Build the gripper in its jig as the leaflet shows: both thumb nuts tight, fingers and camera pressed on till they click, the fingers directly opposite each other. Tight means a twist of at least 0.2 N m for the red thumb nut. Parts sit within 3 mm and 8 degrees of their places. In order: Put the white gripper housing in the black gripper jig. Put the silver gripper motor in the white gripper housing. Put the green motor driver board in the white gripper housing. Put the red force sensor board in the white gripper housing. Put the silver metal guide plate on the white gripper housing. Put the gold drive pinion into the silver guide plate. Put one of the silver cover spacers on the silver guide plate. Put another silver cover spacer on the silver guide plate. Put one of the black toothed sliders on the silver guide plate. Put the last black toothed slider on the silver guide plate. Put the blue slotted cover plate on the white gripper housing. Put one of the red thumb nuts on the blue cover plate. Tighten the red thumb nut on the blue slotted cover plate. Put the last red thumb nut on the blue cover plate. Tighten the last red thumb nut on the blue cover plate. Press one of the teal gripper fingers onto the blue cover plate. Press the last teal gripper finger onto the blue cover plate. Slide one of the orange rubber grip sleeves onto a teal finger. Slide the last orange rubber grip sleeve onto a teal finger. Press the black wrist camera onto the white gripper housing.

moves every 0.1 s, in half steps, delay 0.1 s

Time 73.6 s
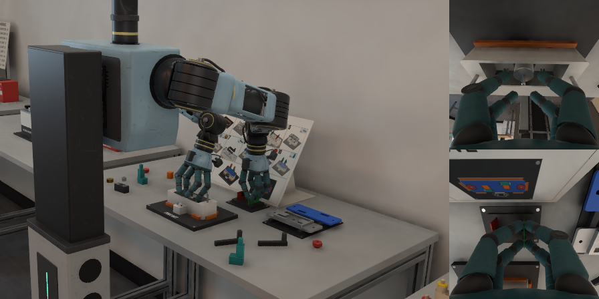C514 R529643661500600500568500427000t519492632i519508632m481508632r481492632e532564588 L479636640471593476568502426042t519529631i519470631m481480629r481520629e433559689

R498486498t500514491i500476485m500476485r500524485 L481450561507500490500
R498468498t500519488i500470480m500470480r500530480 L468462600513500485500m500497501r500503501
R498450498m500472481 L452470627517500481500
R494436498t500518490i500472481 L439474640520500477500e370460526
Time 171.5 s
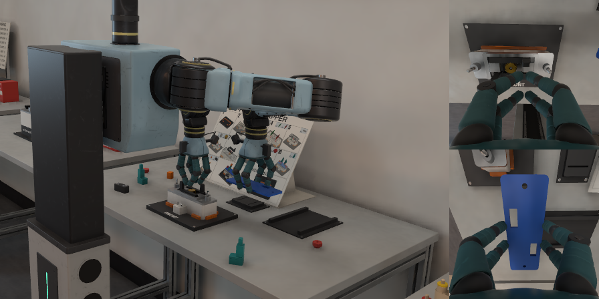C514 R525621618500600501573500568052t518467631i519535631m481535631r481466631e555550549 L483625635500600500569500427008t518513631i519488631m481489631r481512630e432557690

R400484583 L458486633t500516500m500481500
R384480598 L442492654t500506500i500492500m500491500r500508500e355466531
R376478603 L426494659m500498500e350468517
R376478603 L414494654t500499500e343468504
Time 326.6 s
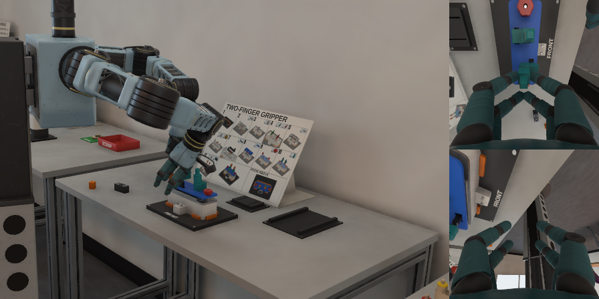C514 R467621612451586515471500404038t519473631i519527631m481527631r481473631e467553535 L474617651500600500427500432012t519514631i519485631m481493628r481506628e435549715

hold
L496502502t500492497i500513495m500504498r500496498
L494504500500500498500
L494508500502498496500
L496510500
L496514500
L496514500
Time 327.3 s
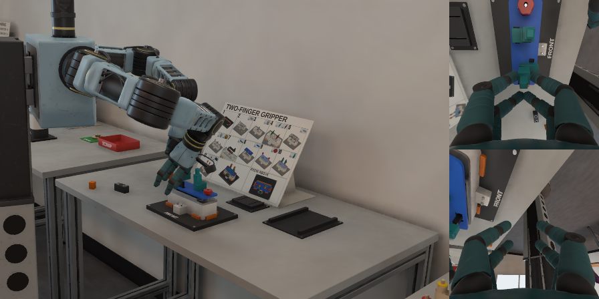C514 R467621612451586515471500404038t519473631i519527631m481527631r481473631e467553535 L474618651501600502427502432012t519514631i519485631m481493628r481506628e435550715

L496516500
L498516500
L498518500
L498518502
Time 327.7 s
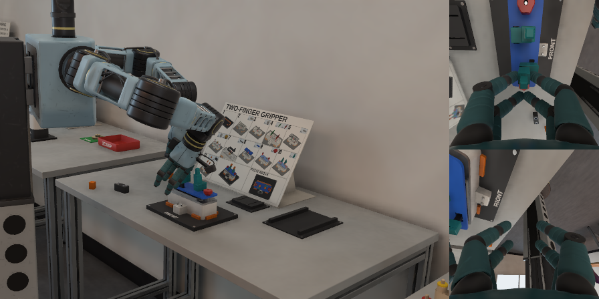C514 R467621612451586515471500404038t519473631i519527631m481527631r481473631e467553535 L474620651501600502427502431012t519514631i519485631m481493628r481506628e435550715

L498516502
hold
hold
hold
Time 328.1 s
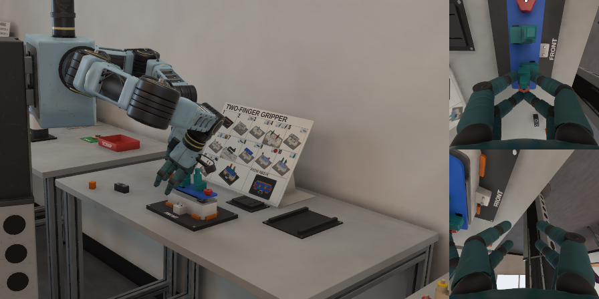C514 R467621612451586515471500404038t519473631i519527631m481527631r481473631e467553535 L474622651501600502427502431012t519514631i519485631m481493628r481506628e435552715

hold
L496500502
L494500504
hold
hold
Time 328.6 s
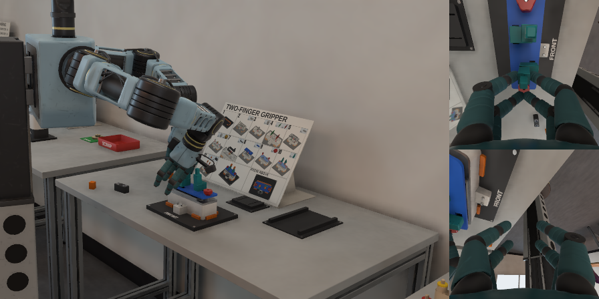C514 R467621612451586515471500404038t519473631i519527631m481527631r481473631e467553535 L474622651501600502427502431012t519514631i519485631m481493628r481506628e435551715

hold
hold
hold
hold
L498504502t500485493i500524488m500515492r500486492
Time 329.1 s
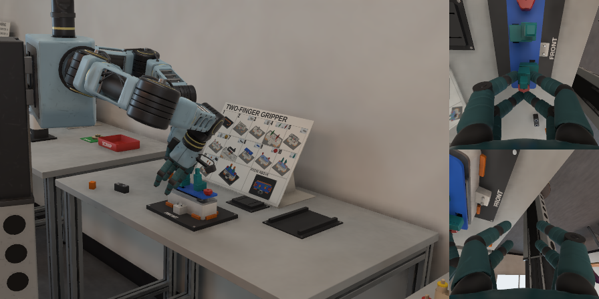C514 R467621612451586515471500404038t519473631i519527631m481527631r481473631e467553535 L474622651501600502427502431012t519514631i519485631m481493628r481506628e435551715

L496510502t500477488i500535478m500526483r500474483
L496516502t500475486i500538474m500528480r500472480
L496520502t500475486i500539473m500528479r500471479
L496522502i500540472m500529478
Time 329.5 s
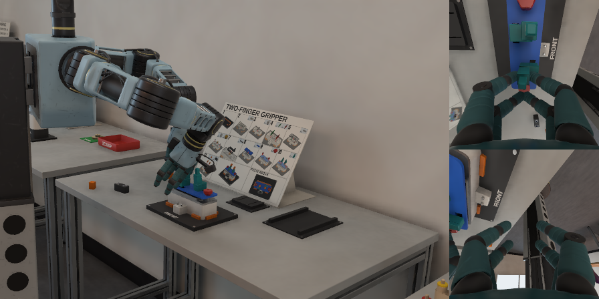C514 R467621612451586515471500404038t519473631i519527631m481527631r481473631e467553535 L474623652501600501427502431011t519512629i519485631m481495628r481505627e435552715

L496518500t500475486i500541470m500530477r500471477
Li500542469m500531476r500470476
Lt500475486i500543468r500469475
Lt500474485i500543469m500531475
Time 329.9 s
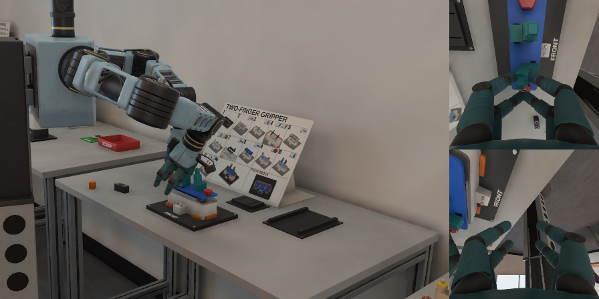C514 R467621612451586515471500404038t519473631i519527631m481527631r481473631e467553535 L474623652502600501427502431010t518511629i519485631m481495628r481504627e435552715

L494516500
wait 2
L494518500
hold
L494516500
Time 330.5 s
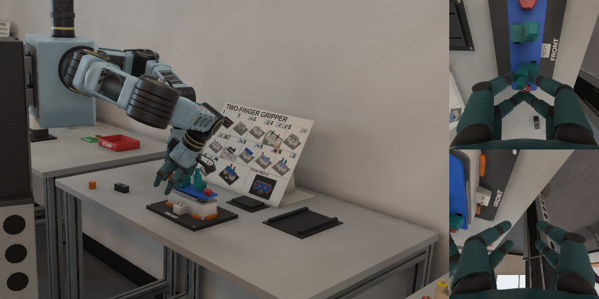C514 R467621612451586515471500404038t519473631i519527631m481527631r481473631e467553535 L474623652502600501427502431010t518511628i519485631m481495627r481504627e435552715

L494516500i500544467m500532474r500468474
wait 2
L494512500t500481490i500534480m500524483r500476483
L494508500t500494498i500511496m500508496r500492496
L494504500t500501500i500499500m500499500r500501500
L494498500t500504500i500497500m500497500r500503500
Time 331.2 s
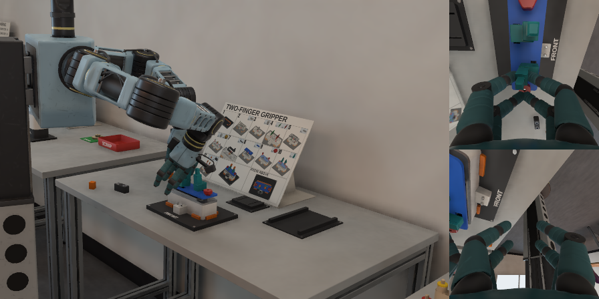C514 R467621612451586515471500404038t519473631i519527631m481527631r481473631e467553535 L474623652502600501427502431011t518511628i519483631m481494628r481505627e435552715

L496482500t500506500i500496499m500494500r500506500
L496464502t500516502i500490500m500484502r500516502
L498446502i500491500m500484503r500517503
L496436506t500509502i500494500m500486502r500515502
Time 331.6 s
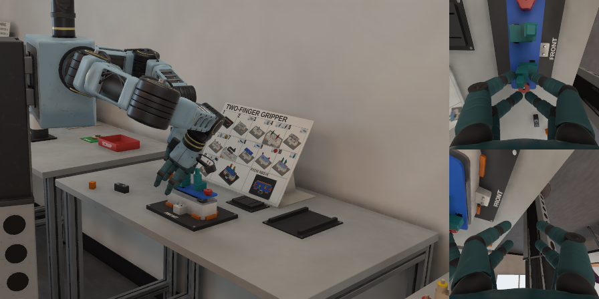C514 R467621612451586515471500404038t519473631i519527631m481527631r481473631e467553535 L474620651501600501427502432029t518521629i519476631m481485629r481514629e435550716

L492436525500498500500i500498500m500492501r500509501
L486444551500494500500m500495501r500505501
L475480588500490502500
L469518620500488502500
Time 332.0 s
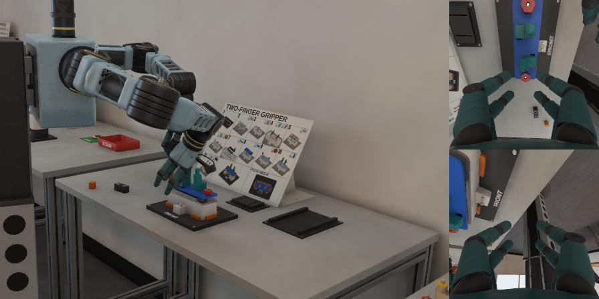C514 R467621612451586515471500404038t519473631i519527631m481527631r481473631e467553535 L473611656502600501428502430038t518527631i519472631m481474631r481526631e432545722

L463550640500486502500
L461564647500484502500
L459570649500484502500
L459570649500484502500
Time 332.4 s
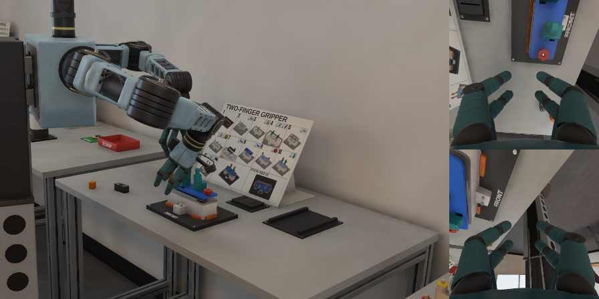C514 R467621612451586515471500404038t519473631i519527631m481527631r481473631e467553535 L468616673501600501433501426038t518527631i519472631m481473631r481527631e424547735

L459570649500484502500
L459570649500484502500
L461570649500484500500
L459570649500484502500
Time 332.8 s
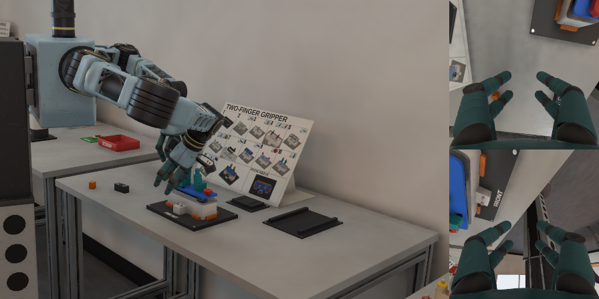C514 R467621612451586515470500404038t519473631i519527631m481527631r481473631e466553535 L461627699500600500440500420038t518527631i519472631m481473631r481527631e406552751

L459568647500484500500e412506544
L461566642500486500500e421504534
L467556620502488500500e438506523
L473544594502490500500e457506515
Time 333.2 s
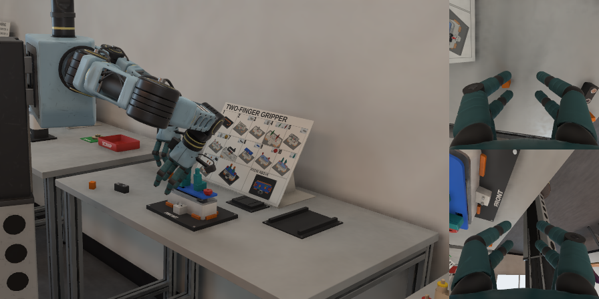C514 R467621612451586515471500404038t519473631i519527631m481527631r481473631e467553535 L455638722500600499447499415038t518527631i519472631m481473631r481527631e392553757

L482528559e473506508
R498502500
hold
hold
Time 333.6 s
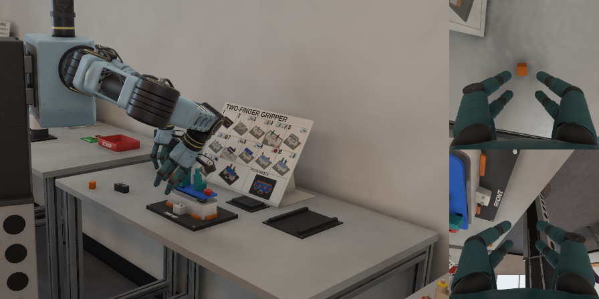C514 R467621612451586515471500404038t519473631i519527631m481527631r481473631e467553535 L452642731500600500450500413038t518527631i519472631m481473631r481527631e389554758

L498502500500500500500
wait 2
R483504515
R467510534
R441516564
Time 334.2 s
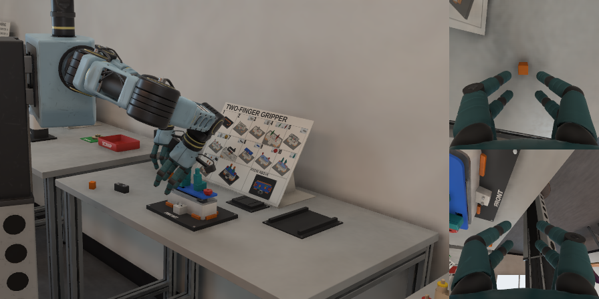C514 R466621613451586515471500404038t519473631i519527631m481527631r481473631e467554536 L452642731500600500450500413038t518527631i519472631m481473631r481527631e389554758

R421522588e548528556
R406524607
R397526615
R393526618
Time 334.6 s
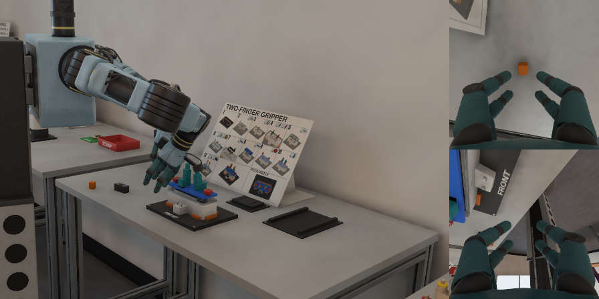C514 R456624624451586515471500404038t519473631i519527631m481527631r481473631e473557543 L452642731500600500450500413038t518527631i519472631m481473631r481527631e389554758

R389528620
R389528622
R389528622502500498500
R389528622e518554656
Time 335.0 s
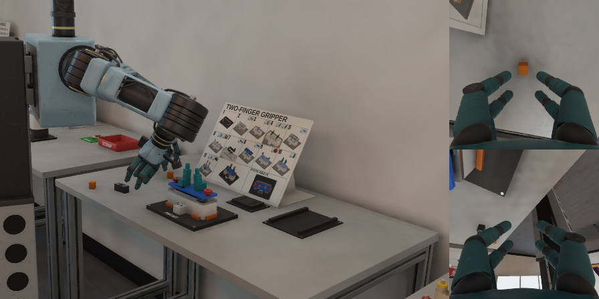C514 R438629644451586514471499404038t519473631i519527631m481527631r481473631e482569567 L452642731500600500450500413038t518527631i519472631m481473631r481527631e389554758

R389528622
R389526622
R389528620
R391528620
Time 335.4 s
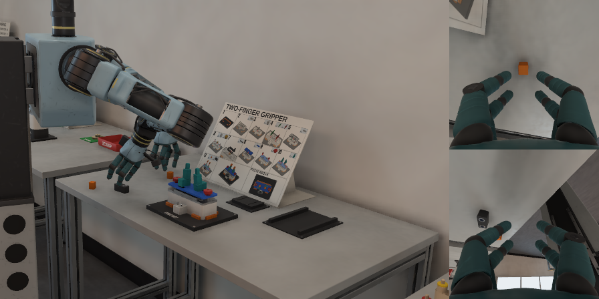C514 R420633663452586513472499404038t519473631i519527631m481527631r481473631e481577591 L452642732500600500450500413038t518527631i519472631m481473631r481527631e389554758

R391528620
R393526618 L500500498
R397526613
R413522596
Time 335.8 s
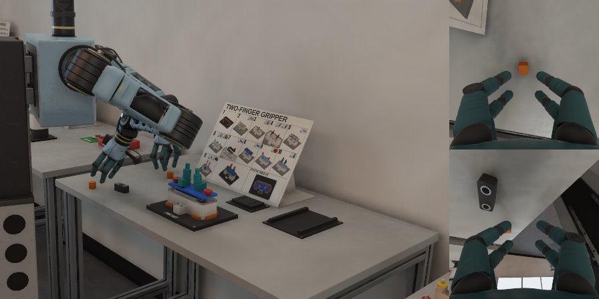C514 R403637681452586513472499404038t519473631i519527631m481527631r481473631e471583613 L452642732500600500450500413038t518527631i519472631m481473631r481527631e389554758

R432516573
R457510545
R478506522
hold
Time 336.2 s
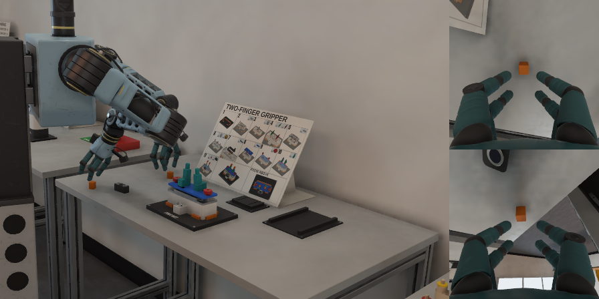C514 R393639692452586514472499404038t519473631i519527631m481527631r481473631e463584622 L452642732500600500450500413038t518527631i519472631m481473631r481527631e389554758

hold
hold
hold
hold
hold
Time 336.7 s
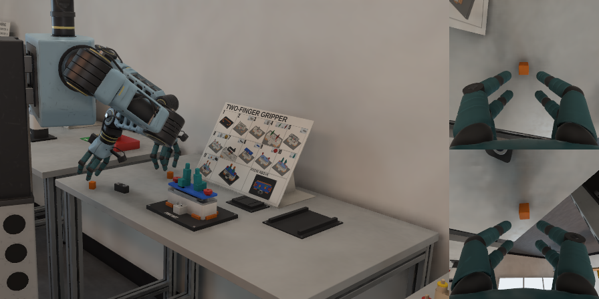C514 R392640694452586515471500404038t519473631i519527631m481527631r481473631e462585623 L452642732500600500450500413038t518527631i519472631m481473631r481527631e389554758

R500502494
hold
R500504494
hold
hold
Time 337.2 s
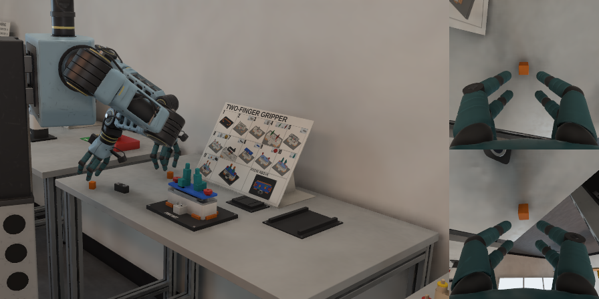C514 R393640693452586515471500404038t519473631i519527631m481527631r481473631e463585623 L452642732500600500450500413038t518527631i519472631m481473631r481527631e389554758

hold
R498518498500494500500
R496534500500490500500
R494544500500490500500
R496540498
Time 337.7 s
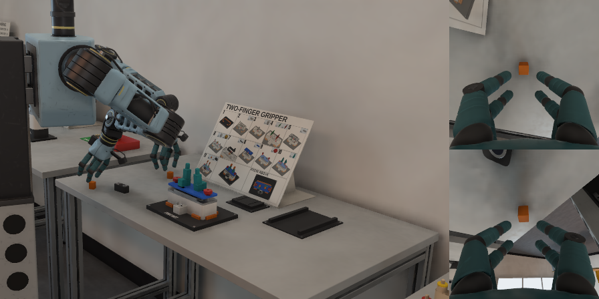C514 R392643693451586513474500403038t519473631i519527631m481527631r481473631e461586623 L452642732500600500450500413038t518527631i519472631m481473631r481527631e389554758

R498528498
R500514496500498498500
hold
hold
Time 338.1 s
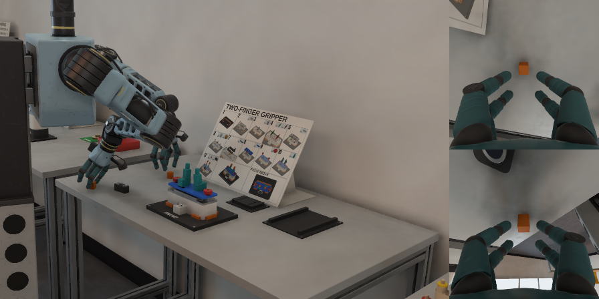C514 R392647693451586512476500403038t519473631i519527631m481527631r481473631e460587623 L452642732500600500450500413038t518527631i519472631m481473631r481527631e389554758

R498502498500500500500
hold
Rt500506500i500495500m500495500r500506500
Rt500512500i500489500m500488500r500512500
R498502500t500512500i500489500r500512500
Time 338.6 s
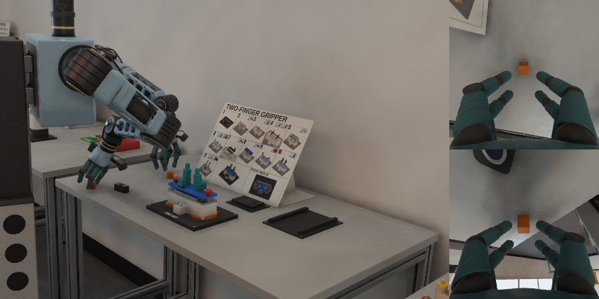C514 R392647693452587512476500403029t519478631i519523631m481523631r481477631e460587623 L452642732500600500450500413038t518527631i519472631m481473631r481527631e389554758

Rt500505500i500495500m500495500r500505500
Rt500508497i500487496m500487496r500513496
Rt500503500i500496500m500496500r500503500
R498498498t500507497i500490496m500490496r500511496
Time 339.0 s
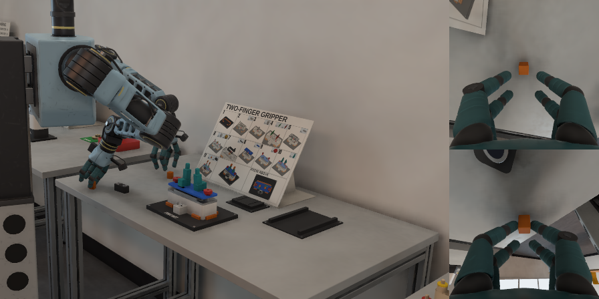C514 R392647693452587512476500403014t519485630i519516630m481513630r481487630e460587624 L452642732500600500450500413038t518527631i519472631m481473631r481527631e389554758

R498482496t500516493i500478489m500481490r500519490
R502462494t500522489i500468482m500473484r500527483
R517436485500504500500t500518491i500472484m500480488r500520488
R538416473502508500500t500518492i500472485m500482490r500518489
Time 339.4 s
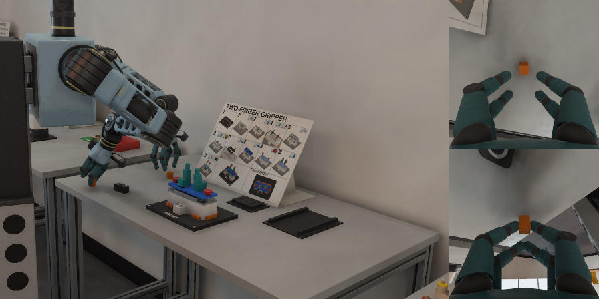C514 R392644693452587512476500403011t519487630i519515630m481505627r481495627e461586624 L452642732500600500450500413038t518527631i519472631m481473631r481527631e389554758

R574414451502514500500t500516493i500474487m500484491r500517491
R603422432502520500500i500475487r500516491
R627434417502522500500t500515494i500475488m500485492r500515492
R635440410502524500500i500476488m500486492
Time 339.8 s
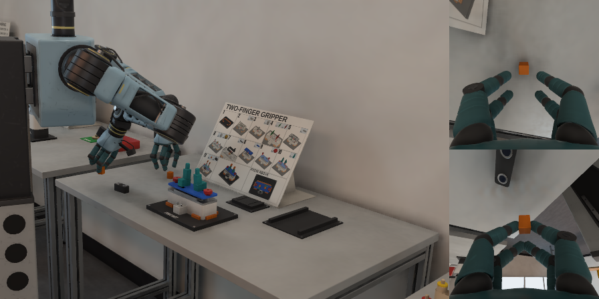C514 R404631686453587517468501405011t519487630i519515630m481505627r481495627e470581616 L452642732500600500450500413038t518527631i519472631m481473631r481527631e389554758

R639442408502526500500m500486493r500514492
R639442408502526498500t500514494i500477489m500487493r500514493
R639442408502526498500i500478489r500513493
R639442406500526498500i500478490m500488494
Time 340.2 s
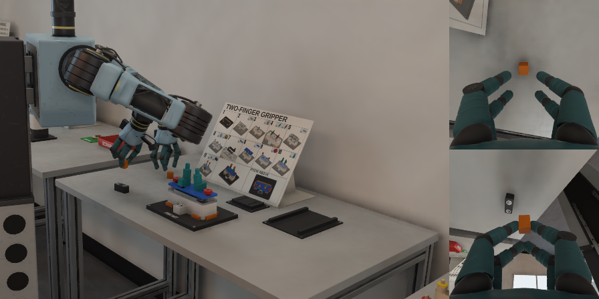C514 R428620672457586526454503411011t519487630i519515630m481506627r481495627e483573588 L452642732500600500450500413038t518527631i519472631m481473631r481527631e389554758

R639444406500526498500t500513494i500479490r500512493
R639444406500526498500t500513495r500512494
R639444406502526498500i500479491m500489494r500511494
R639442408502526498500
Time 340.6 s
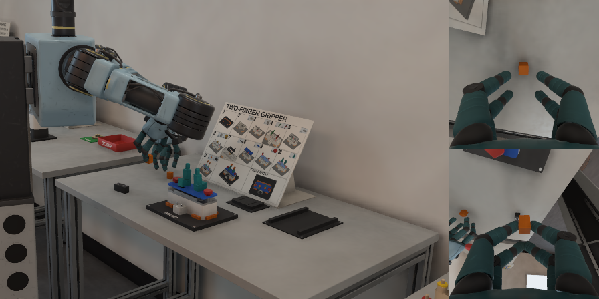C514 R447612660461586532443504418011t519487630i519515630m481506627r481495627e484567570 L452642732500600500450500413038t518527631i519472631m481473631r481527631e389554758

R639442408502526498500
R637446408500526498500t500512495i500480491m500490495r500511495
R633460412500524498500t500511495i500481491r500510495
R620482419500522498500t500511496i500481492m500491496
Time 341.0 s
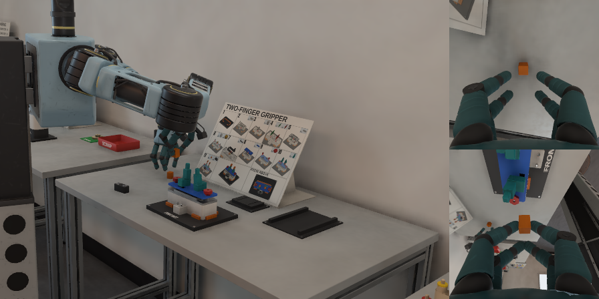C514 R472603645467586539431506428011t519487630i519515630m481506627r481495628e477557548 L452642731500600500450500413038t518527631i519472631m481473631r481527631e389554758

R587516442500516498500i500482492r500509495
R549544466
R519544485t500511496m500492496r500509496
R504530494t500510496i500483493r500508496
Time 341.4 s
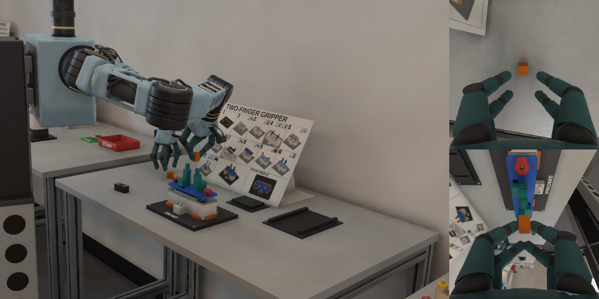C514 R483605638470586541427506432012t519487630i519515630m481506628r481495628e474556544 L452642731500600500450500413038t518527631i519472631m481473631r481527631e389554758

hold
Ri500484493m500493496r500507496
Rm500493497r500507497
Rt500509496
hold
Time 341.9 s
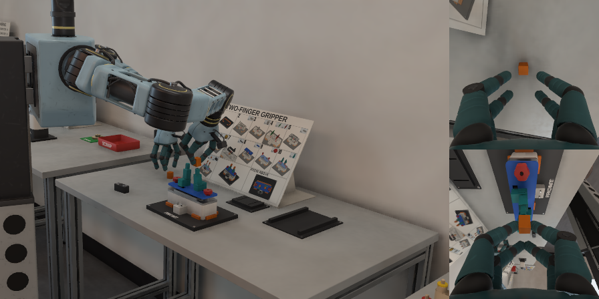C514 R483608638471586541426507433012t519487630i519515630m481506628r481494628e474557543 L452642731500600500450500413038t518527631i519472631m481473631r481527631e389554758

R498502500
R498502502
Rt500510496i500482492m500492496r500509495
Rt500511496m500491496
hold
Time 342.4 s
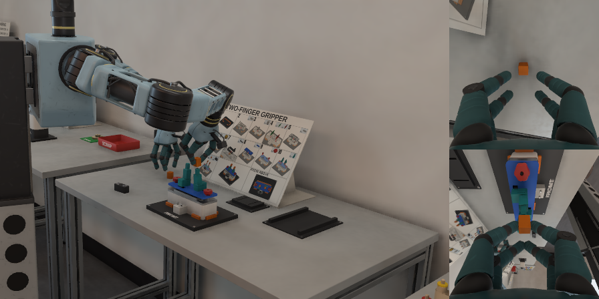C514 R483608638471586541426507433012t519487630i519515630m481506628r481495628e474557544 L452642731500600500450500413038t518527631i519472631m481473631r481527631e389554758

hold
R498502500
R498506502e506496506
R498510502e506496506
R498512502
R498514502
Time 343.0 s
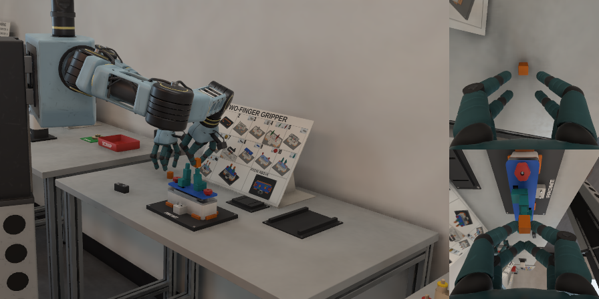C514 R483609639471586541426507433012t519487630i519515630m481506628r481495628e474556544 L452642731500600500450500413038t518527631i519472631m481473631r481527631e389554758

R498516500
R498518500
R498518500t500510496m500492496r500508496
R500516500
